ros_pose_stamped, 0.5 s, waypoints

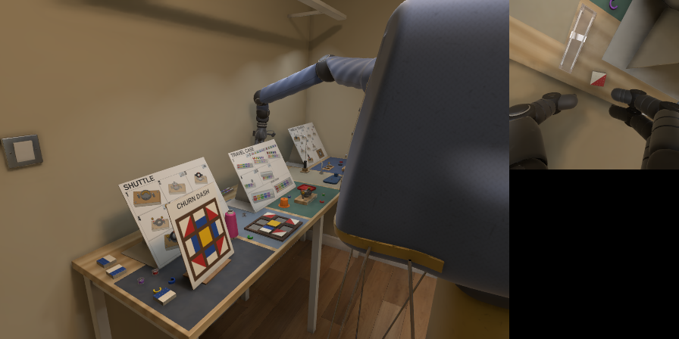R 842 -786 147, 6 7 -100, -32 95 4, 50, tips 0 -37 160, 15 35 161, -15 36 162. Base. Camera 39 738 579, 46 -84 -29, -88 -48 0
pose: {position: {x: 0.8421, y: -0.7857, z: 0.1470}, orientation: {x: -0.161, y: 0.986, z: 0.027, w: 0.036}}
gripper: {position: 0.0500}
thumb: {thumb_x: 0.0000, thumb_y: -0.0371, thumb_z: 0.1596}
index: {index_x: 0.0152, index_y: 0.0353, index_z: 0.1612}
middle: {middle_x: -0.0152, middle_y: 0.0356, middle_z: 0.1615}
base: {forward: 0.0000, left: 0.0000, turn_left: 0.000}

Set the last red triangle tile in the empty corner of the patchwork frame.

pose: {position: {x: 0.8416, y: -0.7676, z: 0.0575}, orientation: {x: -0.108, y: 0.994, z: -0.004, w: 0.019}}
gripper: {position: 0.0504}
thumb: {thumb_x: 0.0000, thumb_y: -0.0368, thumb_z: 0.1594}
index: {index_x: 0.0152, index_y: 0.0350, index_z: 0.1611}
middle: {middle_x: -0.0152, middle_y: 0.0359, middle_z: 0.1614}
base: {forward: 0.0001, left: 0.0002, turn_left: 0.000}
